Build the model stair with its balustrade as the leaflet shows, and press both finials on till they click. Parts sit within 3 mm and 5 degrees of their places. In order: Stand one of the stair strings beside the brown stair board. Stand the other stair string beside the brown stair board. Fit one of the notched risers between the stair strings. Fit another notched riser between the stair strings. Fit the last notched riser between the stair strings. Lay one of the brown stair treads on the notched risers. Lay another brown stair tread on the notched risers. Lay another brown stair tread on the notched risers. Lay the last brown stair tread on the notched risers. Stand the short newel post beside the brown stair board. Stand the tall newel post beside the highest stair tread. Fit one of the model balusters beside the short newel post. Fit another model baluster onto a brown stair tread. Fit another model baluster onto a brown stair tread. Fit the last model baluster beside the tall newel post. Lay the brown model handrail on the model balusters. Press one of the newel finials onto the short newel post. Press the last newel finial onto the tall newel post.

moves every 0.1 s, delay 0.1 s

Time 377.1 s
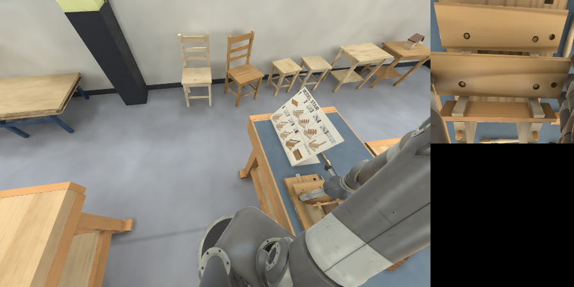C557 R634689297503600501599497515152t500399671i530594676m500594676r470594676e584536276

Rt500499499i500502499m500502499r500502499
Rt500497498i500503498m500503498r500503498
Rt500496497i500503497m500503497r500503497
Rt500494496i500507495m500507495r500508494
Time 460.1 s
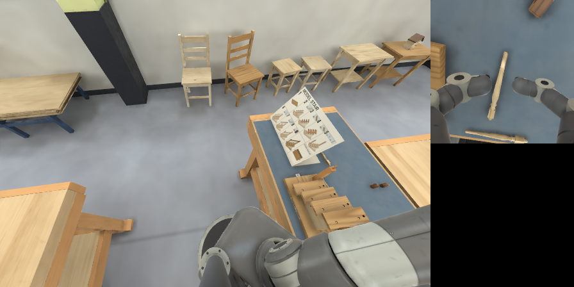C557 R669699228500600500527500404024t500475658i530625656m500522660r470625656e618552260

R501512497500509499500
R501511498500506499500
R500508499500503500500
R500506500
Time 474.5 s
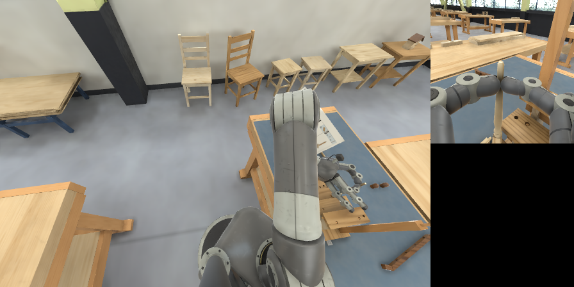C557 R651652297580500440440499420000t500485658i530600674m500508660r470600674e550567317

hold
hold
hold
R502501499500500499500t500502499i500500499m500494496
R503502498
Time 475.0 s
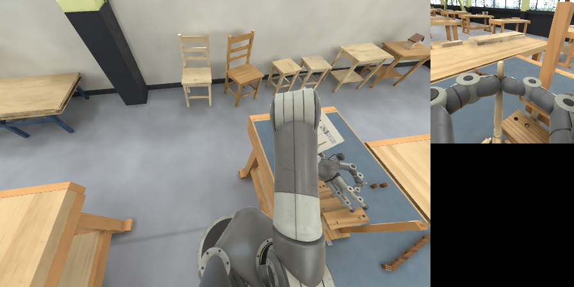C557 R651652297580500440440499420000t500485658i530600674m500508660r470600674e550567317

R502504499
R501506499
R500507500
R500506500
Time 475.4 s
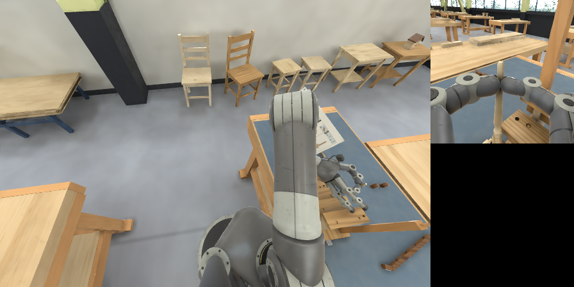C557 R652654297580499440440499420000t500485658i530600673m500508660r470600674e551569318

R500504500
R500503500
R500503500
R500503500
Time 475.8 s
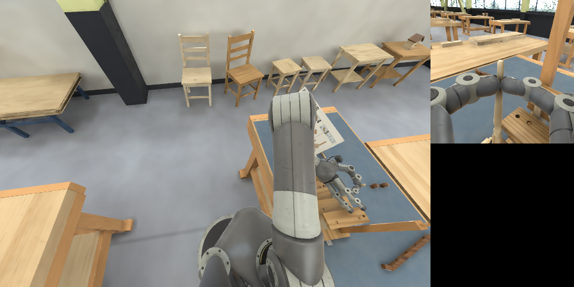C557 R652655297580499440440499420000t500485658i530600673m500508660r470600674e551570319

hold
hold
hold
hold
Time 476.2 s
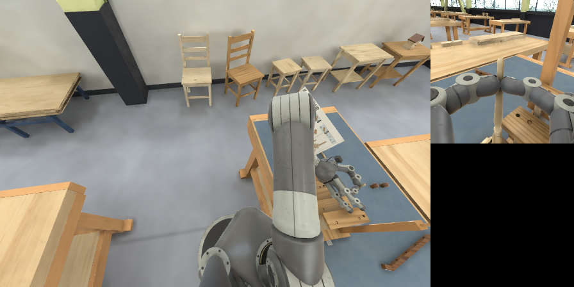C557 R652656297580499440440499420000t500485658i530600673m500508660r470600674e551571319

R500499500
R500496500
R500493499e503493496
R500493499
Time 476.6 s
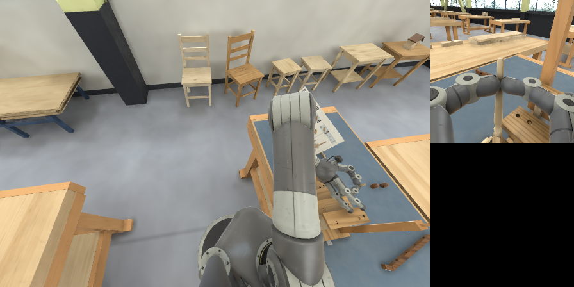C557 R652654297580499440440499420000t500485658i530600673m500508660r470600674e551569318

R500496500
hold
hold
hold
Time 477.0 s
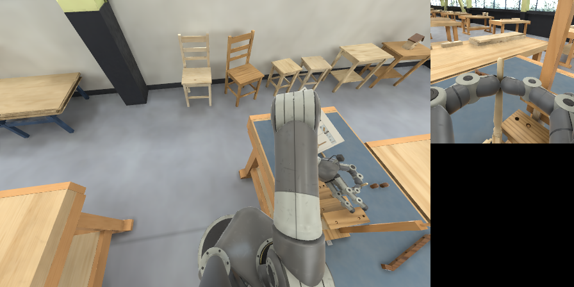C557 R652653297580500440440499420000t500485658i530600673m500508660r470600674e551568317

hold
R500500501
R500501502
R500504501501501500500
R500506500
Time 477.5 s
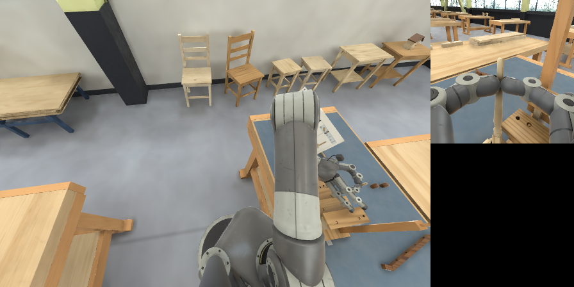C557 R652654297580500440440500420000t500485658i530600673m500508660r470600674e552569318

R500506500500500500500
R500505499
R500504499
R500503500
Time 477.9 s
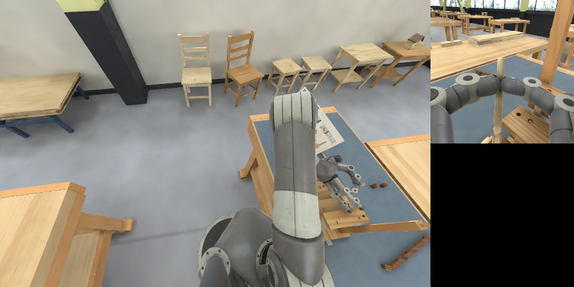C557 R652656297580500440440500420000t500485658i530600673m500508660r470600674e552571319

R500503500
R499503500
R499503500
R500502500
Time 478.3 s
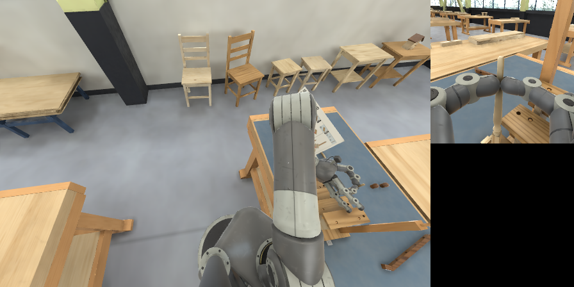C557 R652657297580500440440500420000t500485658i530600673m500508660r470600674e552571319

hold
hold
hold
R500498500
R500494500
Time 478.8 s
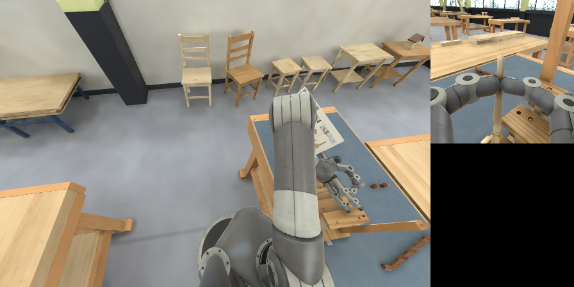C557 R652656297580500440440500420000t500485658i530600673m500508660r470600674e552571319

R500492500
R500493500
R500496500
hold
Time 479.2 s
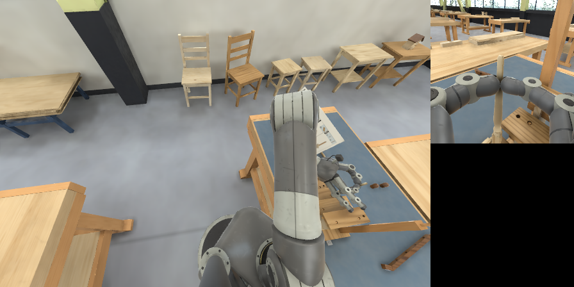C557 R652654297580500440440500420000t500485658i530600673m500508660r470600674e551569318

hold
R499500498
R498501497
R498504498
R499507499
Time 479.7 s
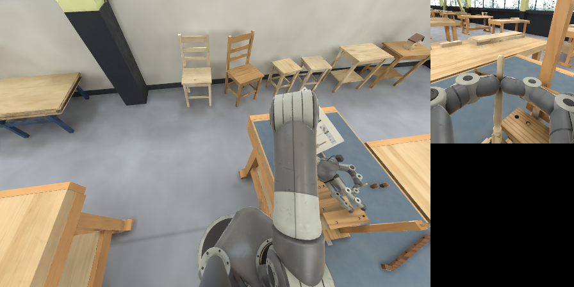C557 R652654296580500440440500420000t500485658i530600673m500508660r470600674e551569318

R500507500
R500505500
R500504500500500501500
R500504500
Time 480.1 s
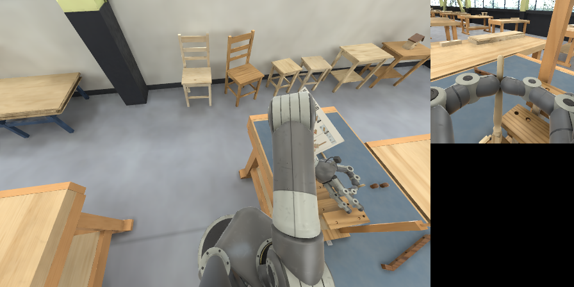C557 R651656296580500440440500420000t500485658i530600673m500508660r470600674e551571319

hold
R500503500
hold
hold
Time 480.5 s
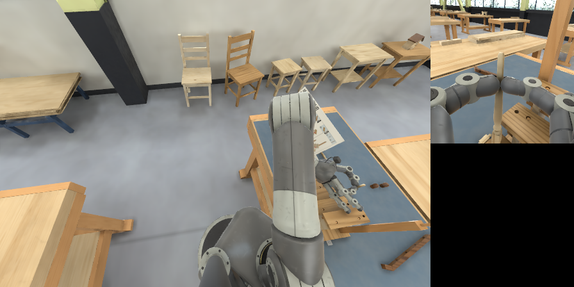C557 R652657296580500440440499420001t500485658i530600673m500508660r470600674e551571319

hold
R500499500
R500496500
R500494499
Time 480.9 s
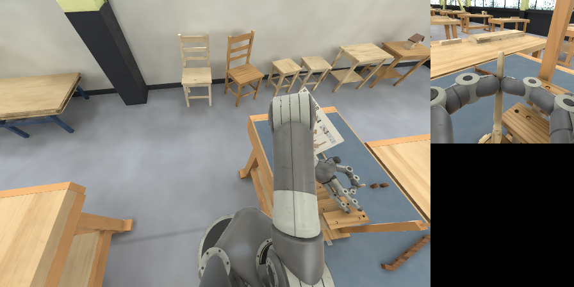C557 R651657297580500440440499420000t500485658i530600673m500508660r470600674e551571319

R500493499
hold
hold
hold
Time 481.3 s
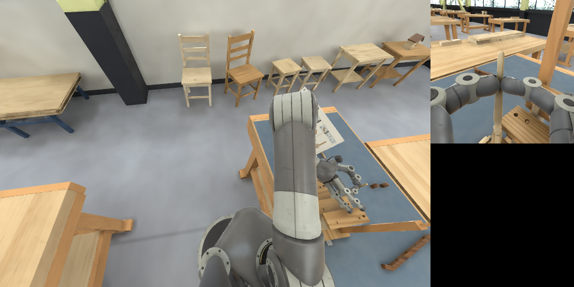C557 R651655296580500440440499420000t500485658i530600673m500508660r470600674e551569318

R500495500
R500489500
R500482499
R501477497
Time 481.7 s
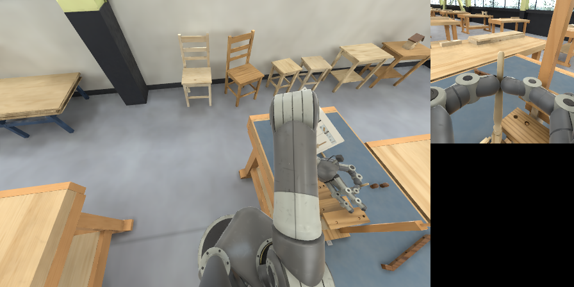C557 R651652296580500440440499420000t500485658i530600673m500508660r470600674e550565316

R502480491e502482488
R502488484e503487491
R504494477500500499500e503492494
R504497475e503495496
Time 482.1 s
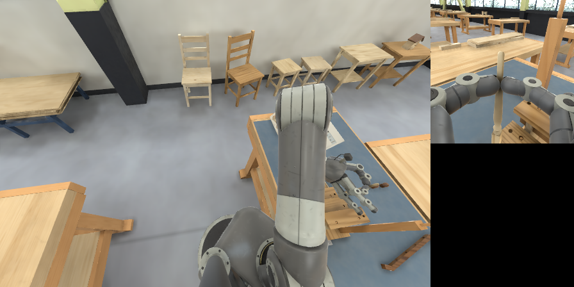C557 R652645291580501440440499420000t500485658i530600673m500508660r470600674e551559311

R503499480500500499500e503497498
R502499487
R501500494
hold
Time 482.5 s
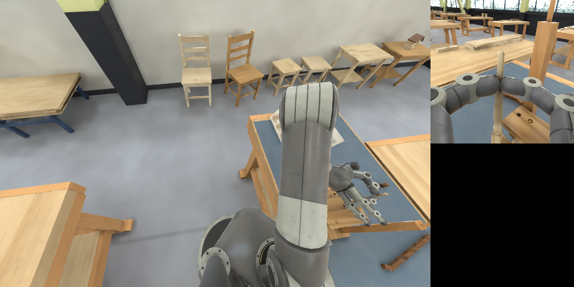C557 R653644284580499440440500420000t500485658i530600673m500508660r470600674e552558311

hold
hold
R501500500
R502501499500499500500
R501505499
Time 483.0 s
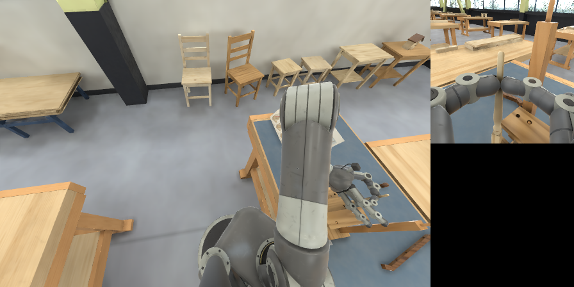C557 R654644283580500440440500420000t500485658i530600673m500508660r470600674e552558311

R500508500
R500507501
R500505500
R500503499500500501500
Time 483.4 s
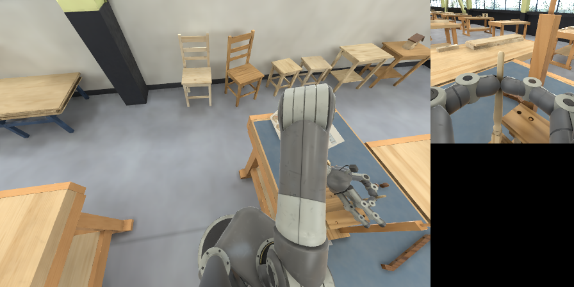C557 R654647283580499441441500420000t500485658i530600673m500508660r470600674e552561313

R500503500
R500504501
hold
R500502500
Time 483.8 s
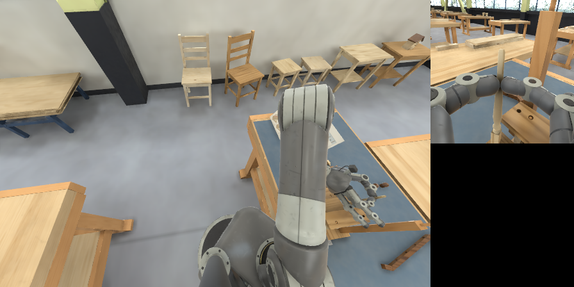C557 R654648283580500441441500420001t500484658i530600673m500508660r470600674e553561313

hold
hold
hold
R500499500
R500496500
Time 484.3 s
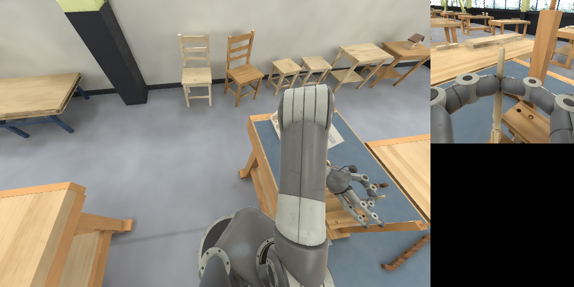C557 R654648283580500441441500420001t500484658i530600673m500508660r470600674e553561313

R500493500
R500493500
R500496500
hold
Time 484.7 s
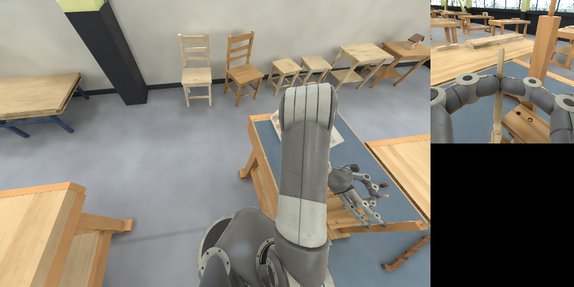C557 R654646283581500441441500419001t500484658i530600673m500508660r470600674e552559311

hold
R499501500499500499500
R499503500499500498500
R499504501499500498500
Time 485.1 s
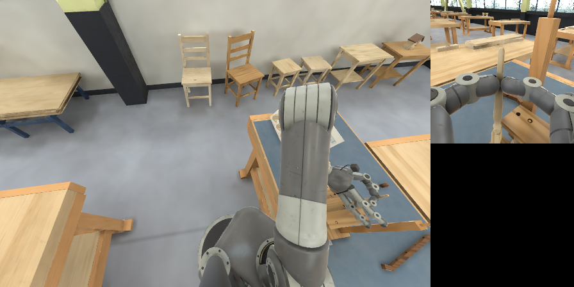C557 R654646283581499441441500419001t500484658i530600673m500508660r470600674e552561313

R500504500
R500503500
hold
hold
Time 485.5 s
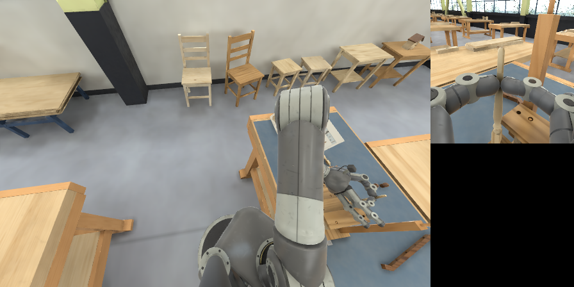C557 R654647284580497441441500419001t500484658i530600673m500508660r470600674e552563314

hold
R500500499
R500501499
R500503499
R500504499
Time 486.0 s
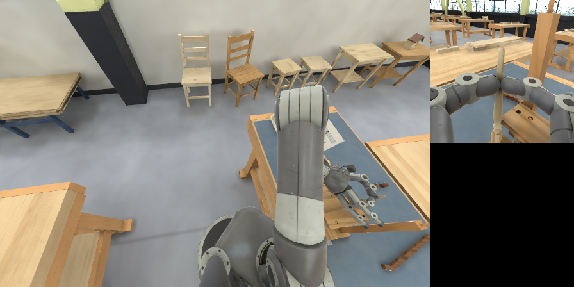C557 R654648283580497441441500419001t500484658i530600673m500508660r470600674e552563314

R500503500
R500502500
R500502500
R500502500
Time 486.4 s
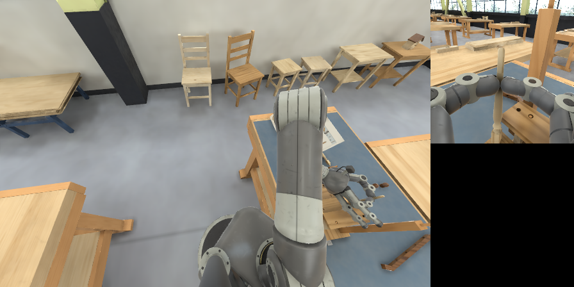C557 R653649283580497441441500419001t500484658i530600673m500508660r470600674e552564315

R500502500
hold
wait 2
R500501500
R500503500
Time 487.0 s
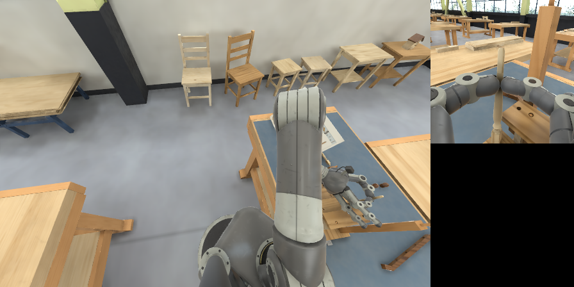C557 R653650283580497441441500419001t500484658i530600673m500508660r470600674e552565315

R500504500499500500500
R500503499
R500502499
hold
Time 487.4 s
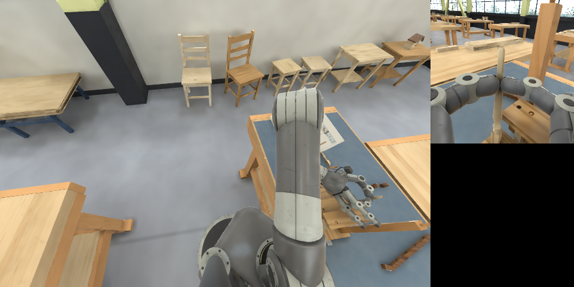C557 R654651283580497441441499419001t500484658i530600673m500508660r470600674e552566316

hold
hold
R500501500t500502499m500497498
Rt500499500m500500501
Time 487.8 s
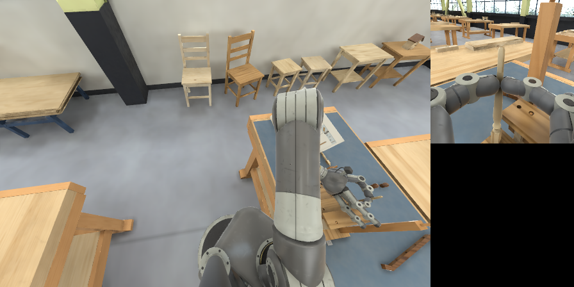C557 R654651283580497441441499419001t500484658i530600673m500508660r470600674e552566316

Rt500498500m500502500
Rt500497500m500503500
Rt500496500m500505500
Rt500496500i500512493m500508500r500512493
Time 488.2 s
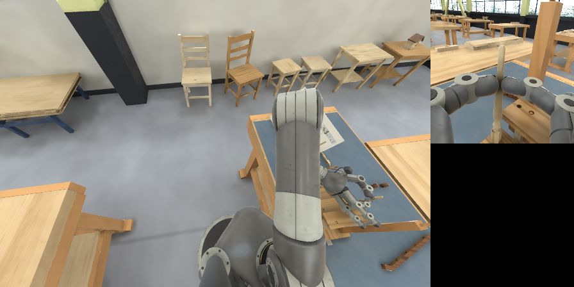C557 R654651283580497441441499419005t500482658i530600673m500510660r470600674e552566316

Rt500498500i500515491m500507500r500516490
Ri500515490r500516489
Ri500512491r500514489
Ri500509493r500510492
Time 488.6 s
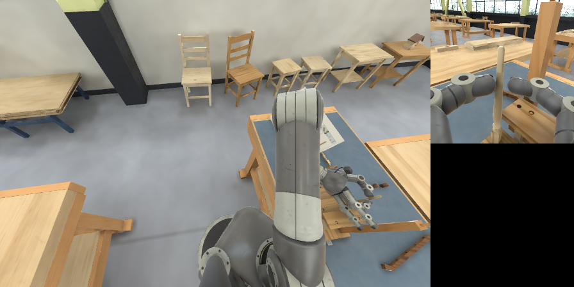C557 R654651283580497441441499419014t500480658i530615664m500518660r470615664e552566316

Ri500508494r500507494
Ri500504497r500504497
Ri500503498
hold
